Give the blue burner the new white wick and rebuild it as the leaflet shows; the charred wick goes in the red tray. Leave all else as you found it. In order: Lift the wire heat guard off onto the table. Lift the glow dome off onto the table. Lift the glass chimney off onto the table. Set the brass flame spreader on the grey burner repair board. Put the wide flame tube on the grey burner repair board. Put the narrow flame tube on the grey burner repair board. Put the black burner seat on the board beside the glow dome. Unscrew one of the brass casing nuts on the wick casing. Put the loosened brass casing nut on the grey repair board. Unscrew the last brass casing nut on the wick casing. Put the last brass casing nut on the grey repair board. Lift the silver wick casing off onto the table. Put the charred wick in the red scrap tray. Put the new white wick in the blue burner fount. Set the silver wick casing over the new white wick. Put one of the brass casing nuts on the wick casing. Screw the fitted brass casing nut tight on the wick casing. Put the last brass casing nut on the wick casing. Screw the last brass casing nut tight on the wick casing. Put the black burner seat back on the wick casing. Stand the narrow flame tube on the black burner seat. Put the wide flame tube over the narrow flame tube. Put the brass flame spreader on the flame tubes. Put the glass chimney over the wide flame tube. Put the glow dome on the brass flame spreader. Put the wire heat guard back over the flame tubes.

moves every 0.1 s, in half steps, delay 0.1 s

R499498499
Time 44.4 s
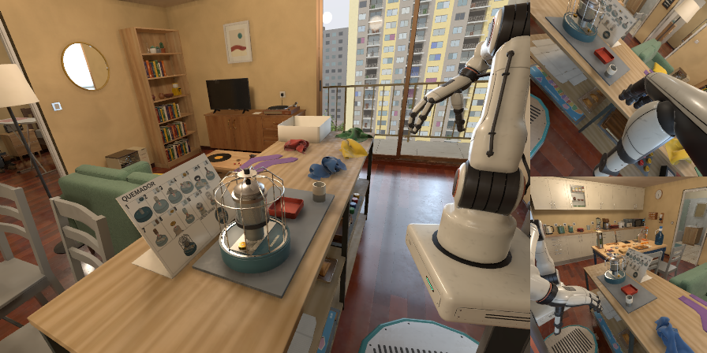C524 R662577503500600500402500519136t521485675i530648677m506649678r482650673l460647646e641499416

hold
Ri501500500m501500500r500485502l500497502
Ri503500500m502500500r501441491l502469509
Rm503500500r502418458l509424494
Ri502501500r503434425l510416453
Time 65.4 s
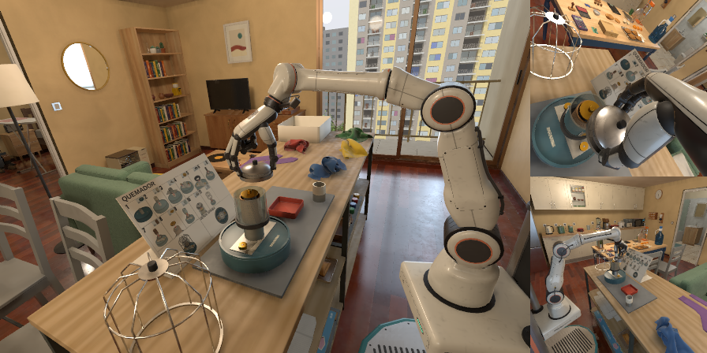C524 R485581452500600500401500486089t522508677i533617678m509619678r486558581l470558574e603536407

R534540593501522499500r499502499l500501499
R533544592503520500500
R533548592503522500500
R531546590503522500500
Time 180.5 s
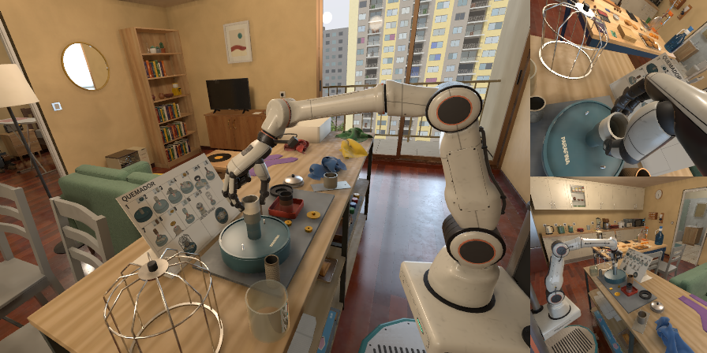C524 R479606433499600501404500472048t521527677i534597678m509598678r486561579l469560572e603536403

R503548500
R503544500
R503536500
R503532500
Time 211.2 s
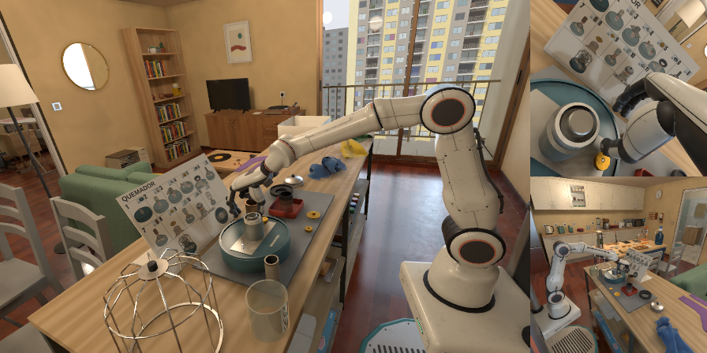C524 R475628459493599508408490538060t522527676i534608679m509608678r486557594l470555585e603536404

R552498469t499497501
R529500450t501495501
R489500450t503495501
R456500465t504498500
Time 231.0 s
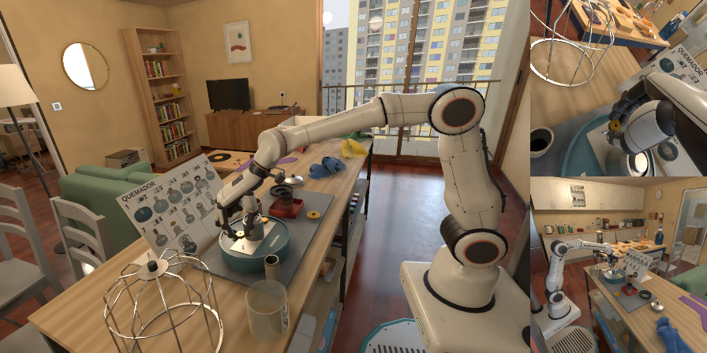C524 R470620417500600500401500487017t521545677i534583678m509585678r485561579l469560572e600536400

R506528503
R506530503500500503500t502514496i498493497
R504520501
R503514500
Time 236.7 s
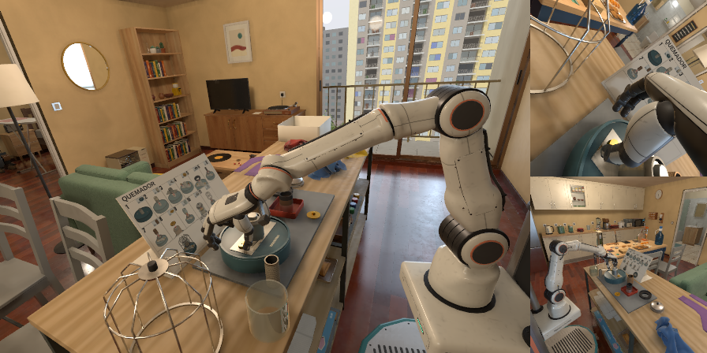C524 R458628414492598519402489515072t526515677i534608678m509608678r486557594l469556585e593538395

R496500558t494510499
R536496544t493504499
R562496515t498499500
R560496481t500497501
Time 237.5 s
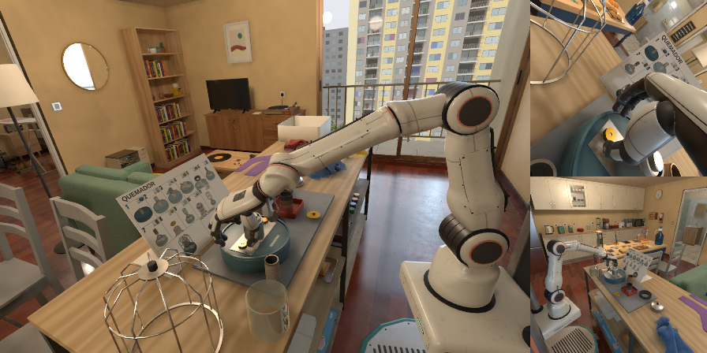C524 R466628417491598519402488514065t520522677i534608678m509608678r486557594l469556585e602535395

R436500517t500505500
R460500545t497509499
R497498557t493509499
R537496542t492503499
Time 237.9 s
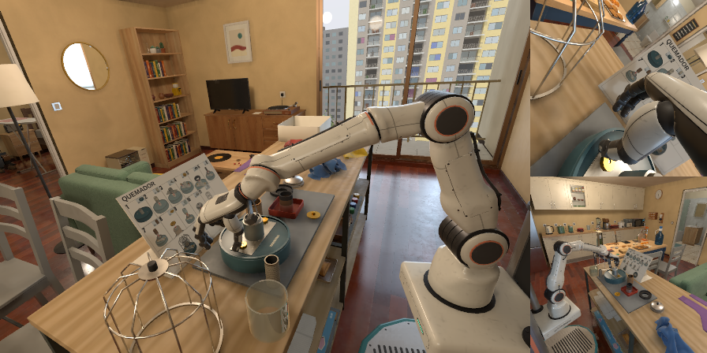C524 R455628418493598519402490515062t527524677i534608678m509608678r486557594l469556585e592539396

R562498515t497500500
R559498483t500497500
R539500460t502495501
R499500450t503496500
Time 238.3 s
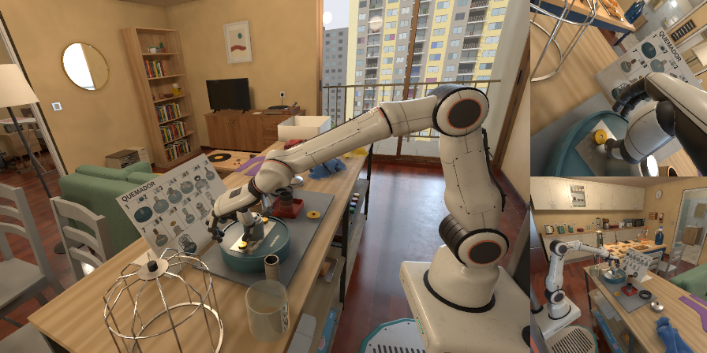C524 R466628421491598519402488514061t518526676i534608678m509608678r486557594l469556585e603535395

R464500459t503498500
R441500487t503502500
R437498516t502506500
R460498545t498510500
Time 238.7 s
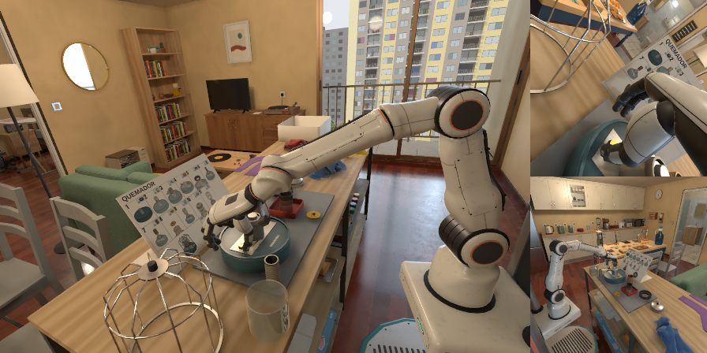C524 R458628415492598519402489515070t527517677i534608678m509608678r486557594l469556585e593538395

R494498557t493509500
R536498544t491504500
R562498515t497500500
R559498483t500497500
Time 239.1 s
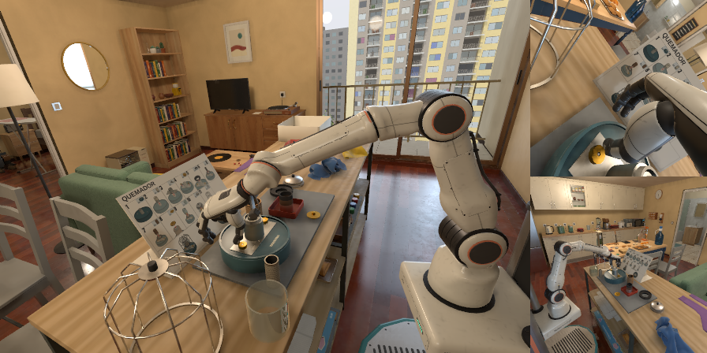C524 R458629423492598519402489515058t521529677i534608678m509608678r486557594l469556585e594538397

R540500458t502494500
R500500449t503496500
R464500457t504498500
R441500487
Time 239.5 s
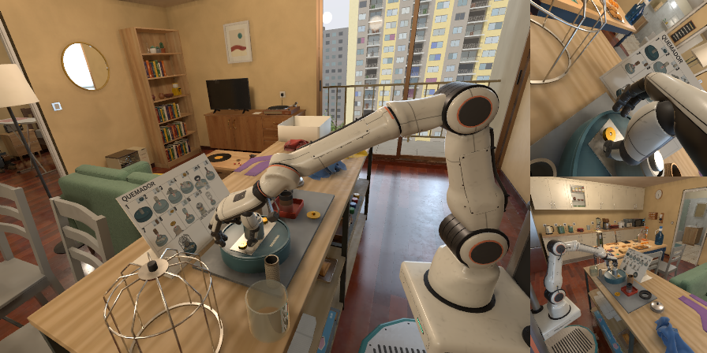C524 R466628417491598519402488514064t519523677i534608678m509608678r486557594l469556585e602535395

R436498517t502506500
R458498546t498509500
R496498558t493509499
R536498544t492503499
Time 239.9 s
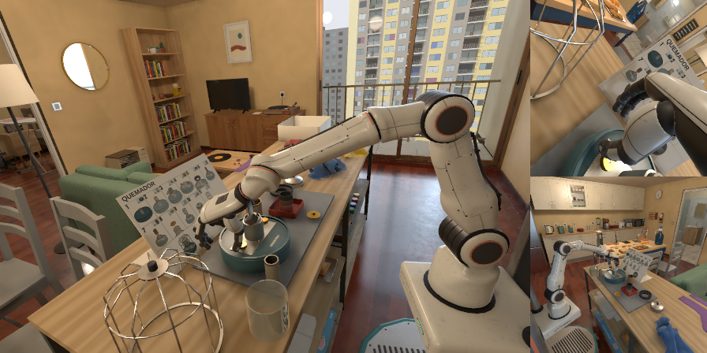C524 R455629420493598519402490515060t526527677i534608678m509608678r486557594l469556585e592539397

R562498515t497500500
R560498481t500497501
R543500461t501494501
R521500468t503496500
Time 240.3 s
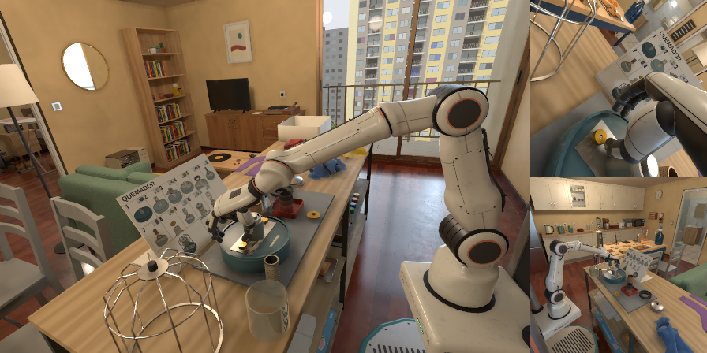C524 R465628422491598519402488514059t519528676i534608678m509608678r486557594l469556585e601536396

R508498485t502498500
Rt501500500
hold
hold
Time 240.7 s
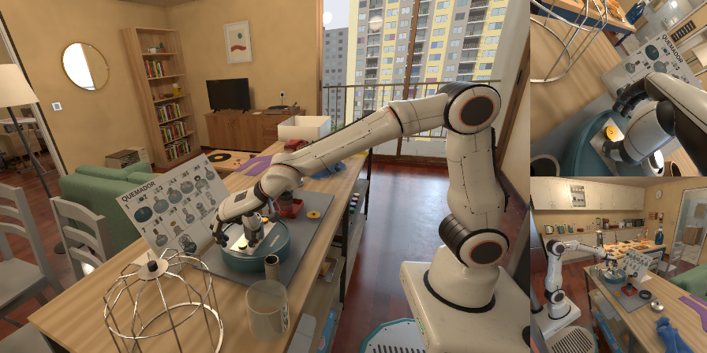C524 R467628418491598519402488514063t521524677i534608678m509608678r486557594l469556585e603535395

R478498486
R455498473
R438498488
R437498516t500507500
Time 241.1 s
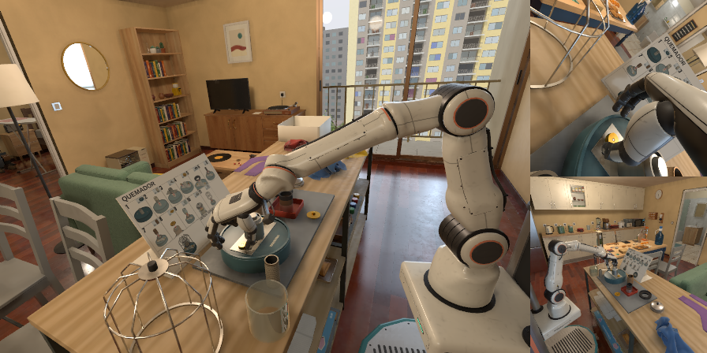C524 R461629414492598519402489515069t522518677i534608678m509608678r486557594l469556585e596537395

R461498546t497510499
R499498558t493507499
R539494541t497501500
R563496514t500498500
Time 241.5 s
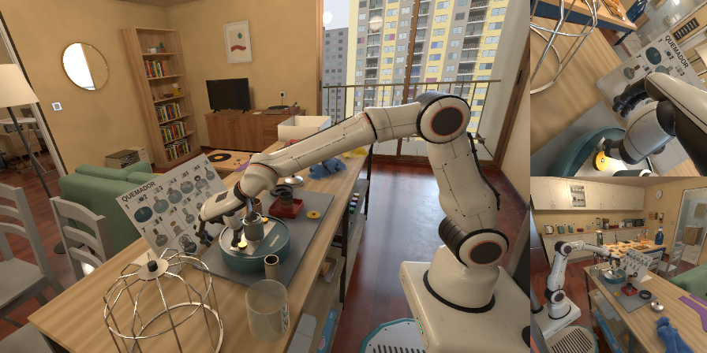C524 R456629423492598519402490515060t521527676i534608678m509608678r486557594l469556585e594538397

R560496481
R540500458t502496500
R502502450t503497501
R464500459500500497500t503499501
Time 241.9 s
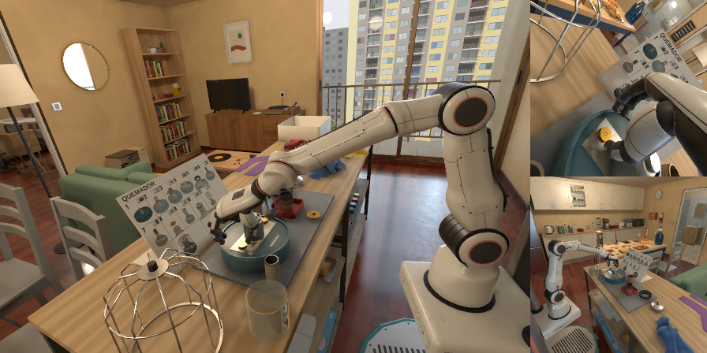C524 R466628418491598519402488514063t520524676i534608678m509608678r486557594l469556585e602535395

R441500487t502502500
R437500516
R460500545t497511499
R496498558t493509499
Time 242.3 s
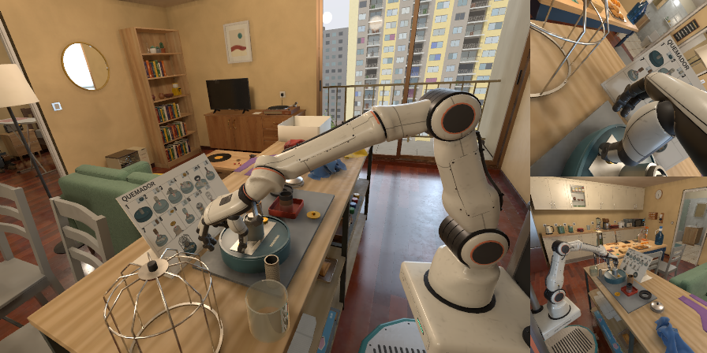C524 R455629416493598519402490515065t528522677i534608678m509608678r486557594l469556585e591539396

R536496544t493503500
R562496515t498499500
R560496481t500497500
R540500458t502495500
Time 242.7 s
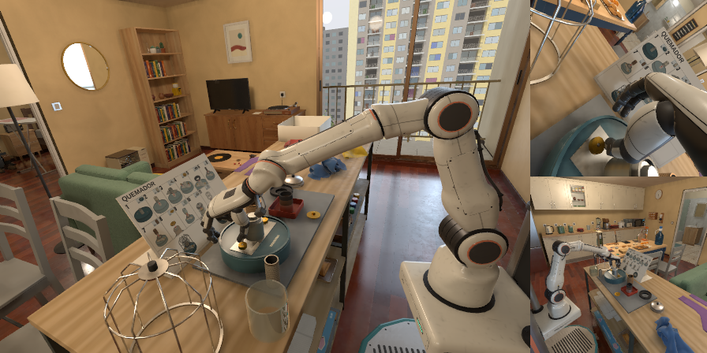C524 R461628424492598519402489514058t519529676i534608678m509608678r486557594l469556585e598537397

R499500450
R464500459t503499501
R441500487
R437500516t502507500
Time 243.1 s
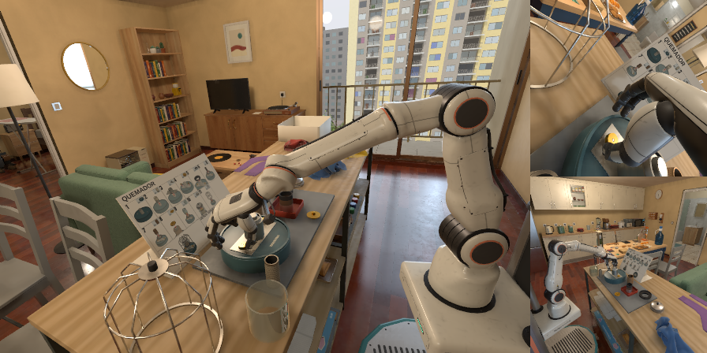C524 R462628414492598519402489514070t522517677i534608678m509608678r486557594l469556585e596537395

R460500545t498511499
R496498558t493509499
R536496544
R560496517t498499500
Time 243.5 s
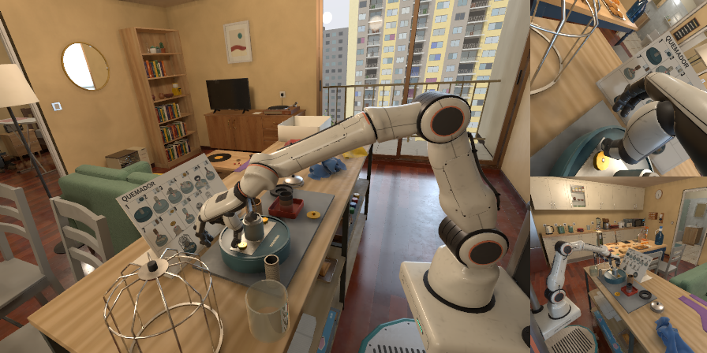C524 R456629423493598519402490514060t522527676i534608678m509608678r486557594l469556585e594538397

R559498483t500497500
R546502461t502494501
R524500468t503496501
R509498487
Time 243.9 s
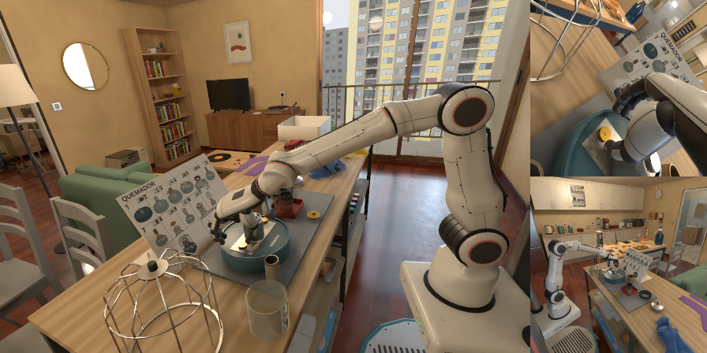C524 R467629419491598519402488514063t521524677i534608678m509608678r486557594l469556585e603535395

R501498499t500501500
hold
hold
hold
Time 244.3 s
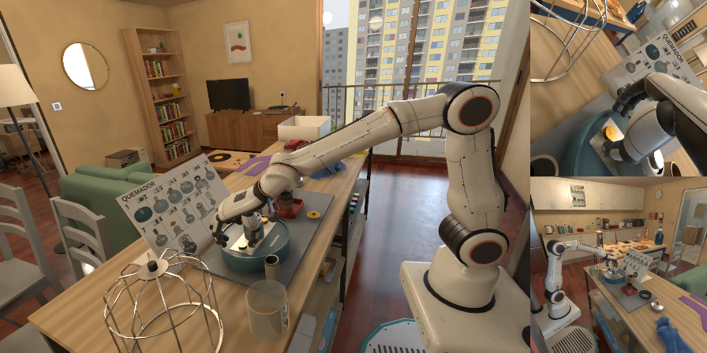C524 R467629418492598519402489514063t521524677i534608678m509608678r486557594l469556585e603535395

R479498484
R456498471
R440498486
R439498517t501507499
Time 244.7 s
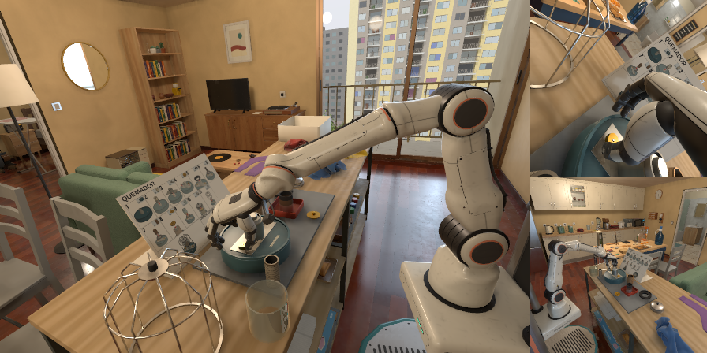C524 R461629414493598519402490514069t522518677i534608678m509608678r486557594l469556585e596537395

R463500544t497510499
R499500558t494507499
R537496542t497502500
R559496521t499499500
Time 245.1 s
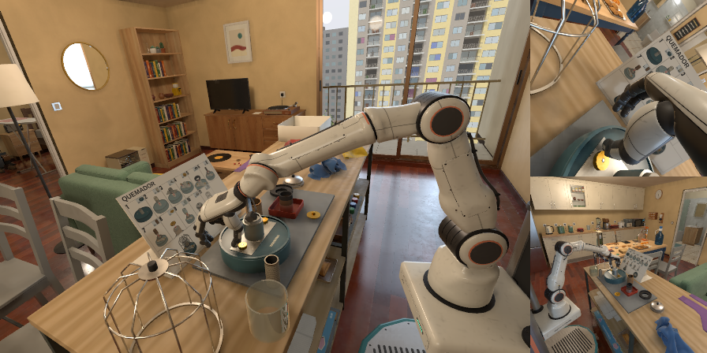C524 R456629423493598519402490514060t521527676i534608678m509608678r486557594l469556585e594538397

R548496516t500496500
R528500514
R520500481
R526500448
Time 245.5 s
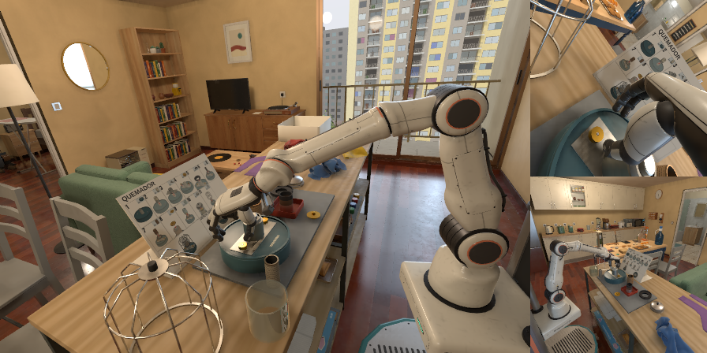C524 R464628425491598519402488514061t522526676i534608678m509608678r486557594l469556585e600536397

R519496455
R508498483
hold
hold
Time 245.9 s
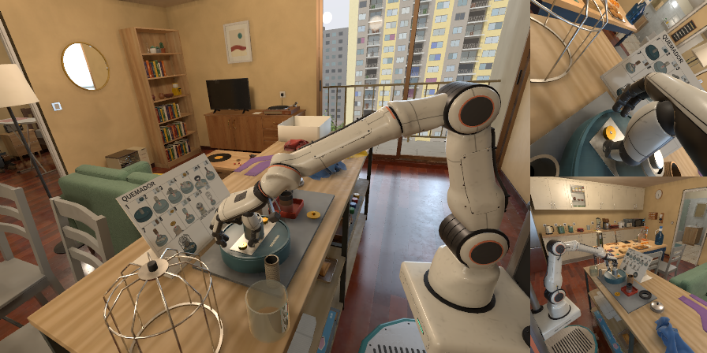C524 R467628418491598519402489514062t521525676i534608678m509608678r486557594l469556585e603535395

R504498501499494499500t500502500i500498500m500498500
R504498501499488499500t500508500i500492500m500492500
R506496503500482497500t500501500i500500501m500499500
R507498501500476494500t501504500i500499500m500499500r500500499l501500498
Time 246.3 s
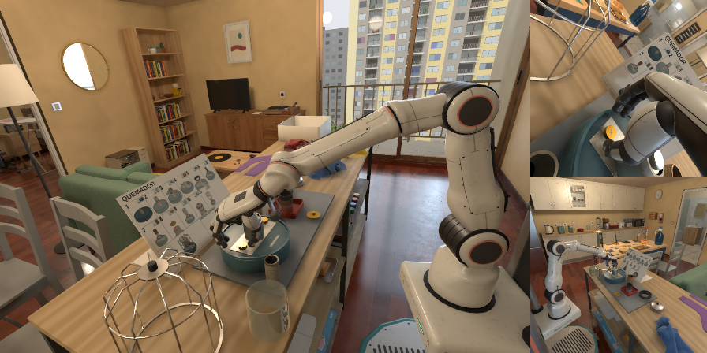C524 R468629418492598518401490508053t521529676i534603678m509603678r486557594l469556585e603535396

R510498501498472493500t500500501i500497500m500498500r499500500l501500500
R510498501498470493500t500503500i500494499m500495500r500500501
R508496500498468493500t500504500i500495500m500495500r500500501
R508498500498468493500t500505500i500496500m500496500
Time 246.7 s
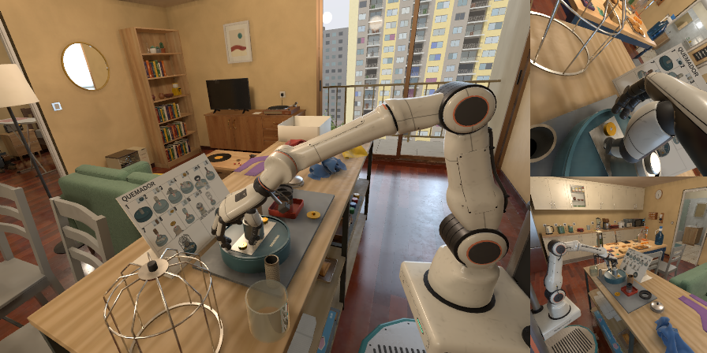C524 R469629418493598517401495489050t521530677i534601678m509601678r486557594l470556585e603535397

R507498501500470494500
R508498500498472496500t500501500i500499500r500500499
R506496500498480496500t500506499i500497499m500496499r500501497l500500498
R504498501498488496500t500501500i500499500m500499500r500500499l500500499
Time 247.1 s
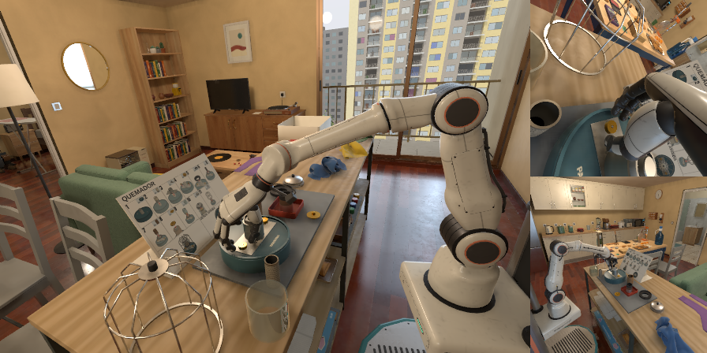C524 R471628417493598516406499465041t521535676i534597678m509597678r486557594l470556585e600536399

R503500500499494499500t500505500i500498500m500498500r500500499l500500499
Rt500498501i500501501m500502501r500500502l500500501
Rt500498500
Ri500501500r500500501
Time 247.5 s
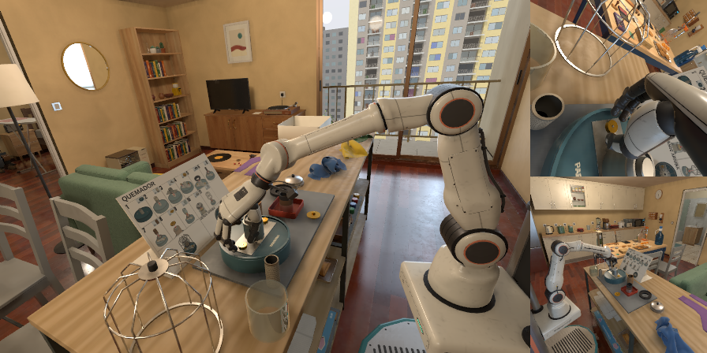C524 R471628417493599515408500461037t521538677i534596678m509596678r486557593l469556584e600536399

Rt500504500i500496500m500497500
R503502500i500494500m500494500
R503504500t500505500
R501506501t500505500i500494500m500494500
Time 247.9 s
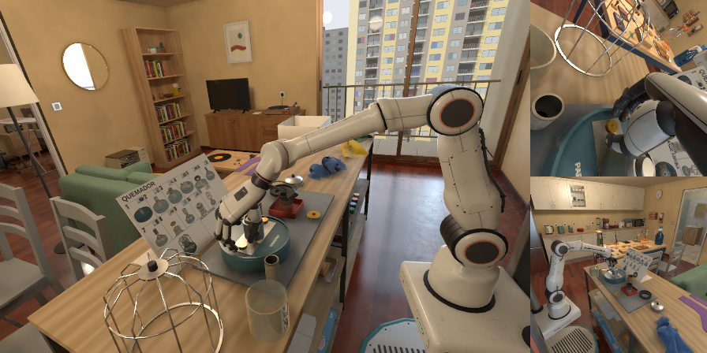C524 R471629417493599515408500461033t521540677i534593678m509594678r486557594l469556585e600536400

R500506500i500494500m500494500
Rt500504500i500494500m500494500
Rt500499500i500494500m500494500
R503498500i500499500m500494500
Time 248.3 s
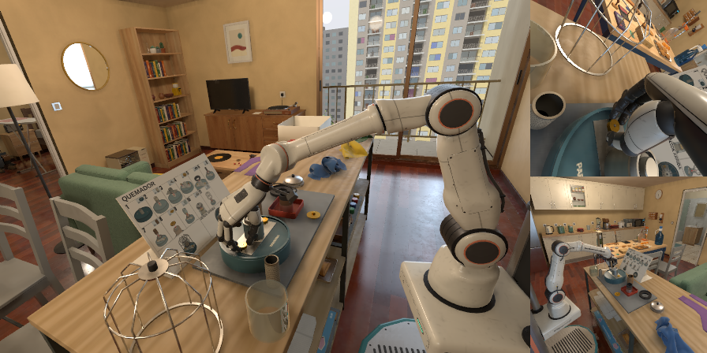C524 R471630417493599515408500461022t521543677i534586678m509586678r486557594l469556585e599536400

Rt500504499i499497499m500499499
Rt501511498i499496498m500498498r500500498l501500498
Rt501515497i499494498m500496497r500500496l501501496
Rt501513497r500500496
Ri499493498m499495498r500500496l501501496
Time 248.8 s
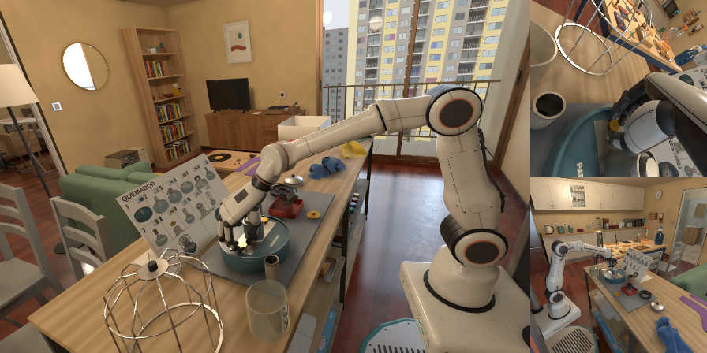C524 R471630417493599515408500461019t521544677i534585678m509584678r486557590l470557581e599536400

Rm499494498r500500496l501501497
Rr500501496l500501497
Rr500501496l500500497
Rt501513497r500501496l500501497
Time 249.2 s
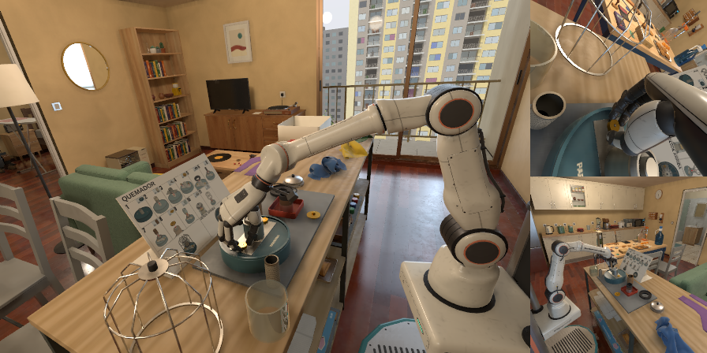C524 R471630417493599515408500461019t521544677i534584678m508584678r486558585l470558577e599536400

R503498500501504499500r499501496l500501497
R501498499501518499500t501513496r499501497l500501497
R500498500500534500500m500494497r499502497l500501497
R500498500500542500500
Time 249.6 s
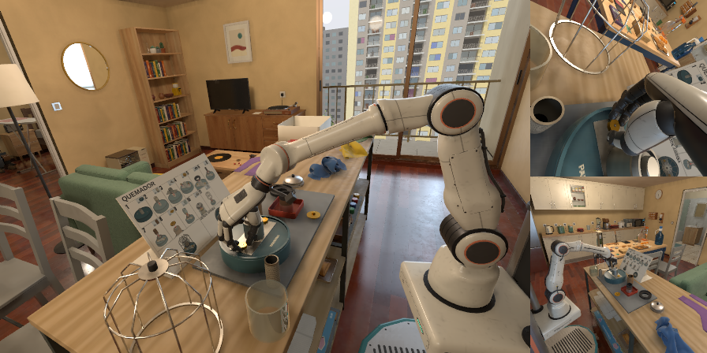C524 R471630417496599516403501474018t520544677i534584678m508584678r486559580l469559573e600536398

R500498500501542501500
R500498500501542501500t504513497r500502499
R500498500501540501500
R500498500503540500500
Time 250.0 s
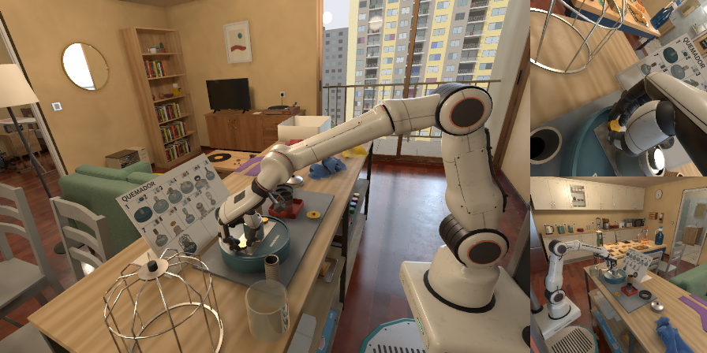C524 R471630417501599515400500505017t519545676i534583678m509584678r486561579l469560572e601535396

R500498500503544500500
R500498500503550500500
R499498501503556500500
R497498503503562500500t505512497i498494498
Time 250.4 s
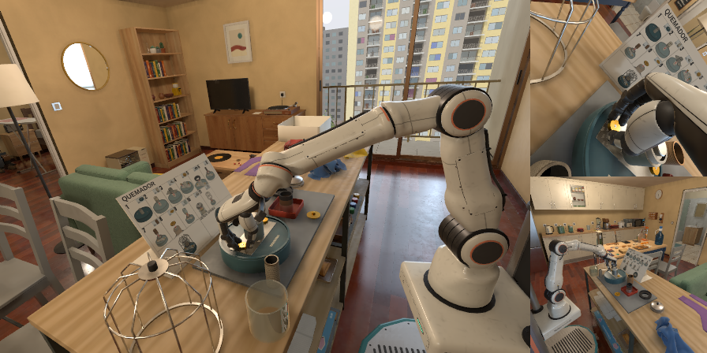C524 R471630417506599514409500541017t519545676i534583678m509584678r486561579l469560572e598536394

R497498503504570498500
R499498501504554498500
R500498500504526498500
R501496501501506499500t507512497
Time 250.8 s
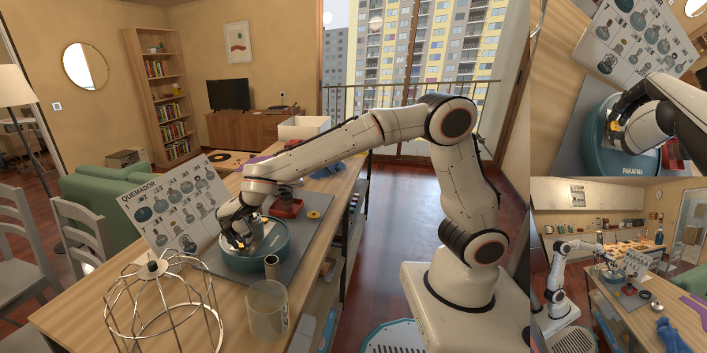C524 R470630417511599511430500571017t519545676i534583678m509584678r486561579l469560572e590539392

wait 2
R503498500t505511497i499495498m500495498
Rt502505499i499498499m500498499
Rt500499500i499500500m500501500
R503498500i500501500
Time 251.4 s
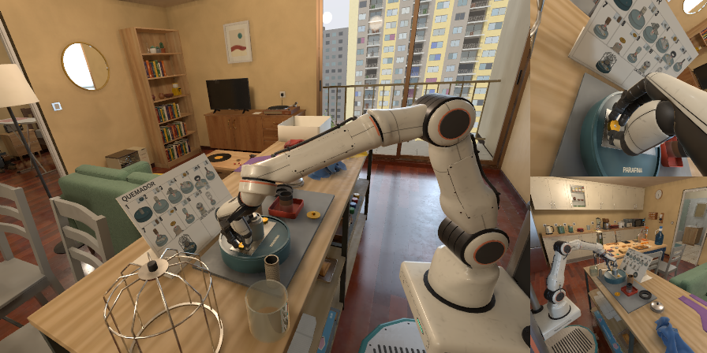C524 R470630417512599511430500571019t520544677i534584678m509585678r486561579l469560572e590539392

Rt500498500i500501500m500501500
R504494501t500498500i500502500m500502500
R503484500t500496500i500504500m500504500
R503468500t501492500i500512500m500511500r500498506l501498505
R503450503t501488500i500517500m500515500r500498505l500498504
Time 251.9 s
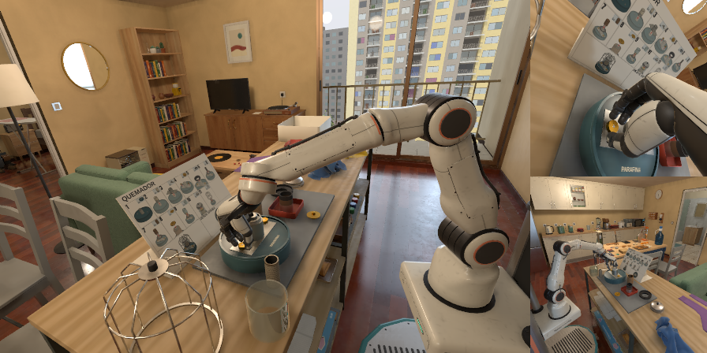C524 R471627417512599511430500571031t520539677i534591678m509591678r486560581l469559573e591539392

R505434510t501485500i500518500m500517500r500497509l501497508
R510426525500496500500t500483500i500516500m500516500r500500506l500499505
R515430543499494501500t500483500i500515500m500516500r500500505l500500504
R522448563497492500500t500483500i500516500m500516500r500500503l501500502
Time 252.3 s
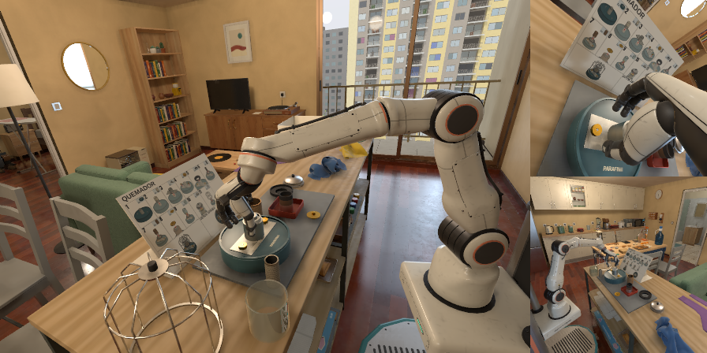C524 R472614420511599512428500570069t521521677i534611678m509611678r486559589l469556581e594538392

R525464577497490500500t500483500i500516500m500517500r500500503l501500502
R530480586497488503500t500483500i500516500m500517500r500499502l501500502
R531492588497488503500t500484500i499513500m500516500r500499502l500500502
R530502589497490503500t500491500i500510500l500499502
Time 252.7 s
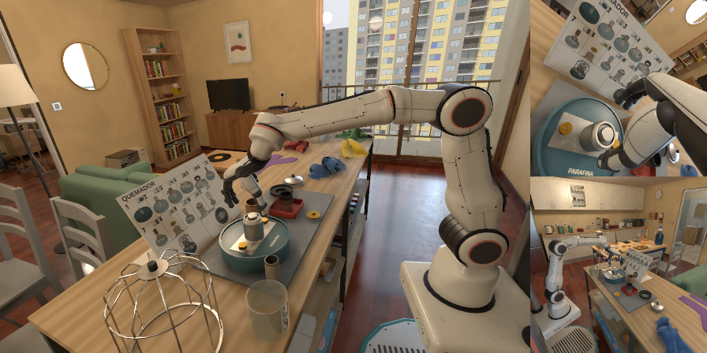C524 R478608439509599510422501563119t521495677i534635678m509636678r486558593l470556584e602535397

R530508589497490503500
R530512586497490503500i500502500
R530514586497490503500
R530516586499488504500l501500500
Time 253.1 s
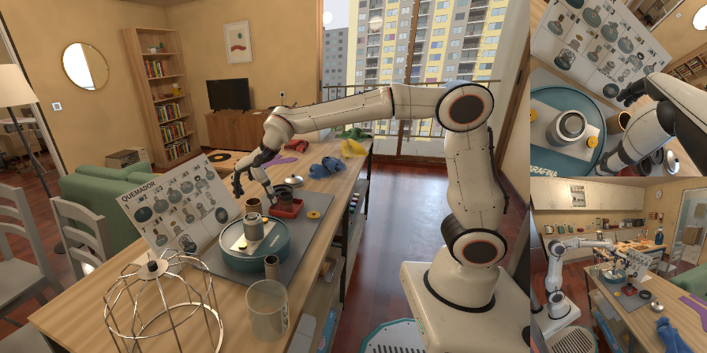C524 R484610458507599508417501556128t521492677i534641678m509641678r486557594l469555585e605535401

R531516588499488504500
R530516586497490503500
R528516588497490503500
R530518586499490501500
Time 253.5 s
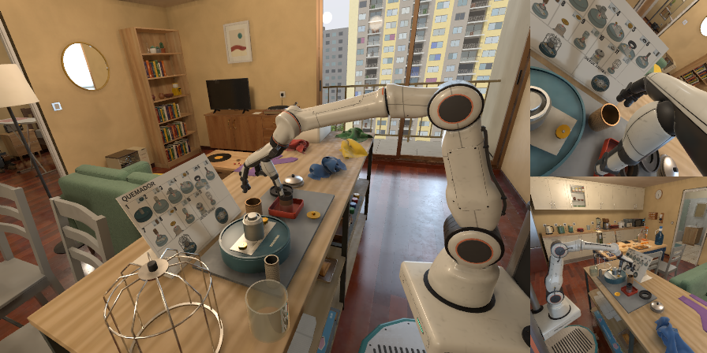C524 R490614477504600506412500548128t521492677i534641678m509641678r486557594l470555585e605536406

R530518586499490501500
R528516585497490503500
R528520585497490503500
R528522585497488503500
